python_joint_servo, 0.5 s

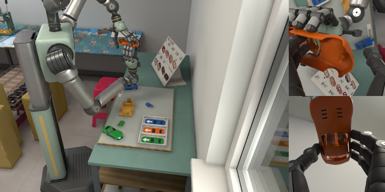R joints 18 -2 -40 90 39 75 44, 480 -28 441, -4 -3 100, -70 -71 -5, 52, tips 0 -38 144, 23 31 146, 0 32 146, -23 32 146. L joints 146 29 -107 120 -57 32 147, 444 22 432, 24 -27 -93, -66 66 -36, 103, tips 0 61 145, 23 -61 147, 0 -60 147, -23 -102 129. Torso joints 772. Base. Camera 223 -1397 995, 20 81 -55, 97 -23 2
right.servo_j([0.306, -0.034, -0.695, 1.573, 0.675, 1.302, 0.761])
right.gripper.move(0.052)
right.move_thumb(0.000, -0.038, 0.144)
right.move_index(0.023, 0.031, 0.146)
right.move_middle(0.000, 0.032, 0.146)
right.move_ring(-0.023, 0.032, 0.146)
left.servo_j([2.552, 0.507, -1.872, 2.099, -0.992, 0.556, 2.563])
left.gripper.move(0.103)
left.move_thumb(0.000, 0.061, 0.145)
left.move_index(0.023, -0.061, 0.147)
left.move_middle(0.000, -0.060, 0.147)
left.move_ring(-0.023, -0.102, 0.129)
torso.move(0.772)
base.move(0.000, 0.000, 0.000)

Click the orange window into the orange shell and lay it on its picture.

right.servo_j([0.307, -0.034, -0.695, 1.574, 0.675, 1.301, 0.761])
right.gripper.move(0.038)
right.move_thumb(0.000, -0.003, 0.133)
right.move_index(0.023, 0.012, 0.142)
right.move_middle(0.000, 0.012, 0.142)
right.move_ring(-0.023, 0.012, 0.142)
left.servo_j([2.549, 0.514, -1.878, 2.097, -0.994, 0.554, 2.550])
left.gripper.move(0.104)
left.move_thumb(0.000, 0.062, 0.145)
left.move_index(0.023, -0.060, 0.147)
left.move_ring(-0.023, -0.101, 0.130)
